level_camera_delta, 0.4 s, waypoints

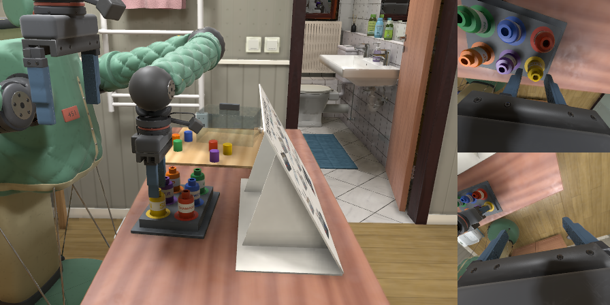R -220 135 573, 0 100 0, -19 0 -98, 110. L -147 364 803, 1 100 -1, -10 -1 -99, 45. Camera 453, 0 34 94, 100 -1 0

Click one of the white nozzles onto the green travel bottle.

R500500501 L521434556
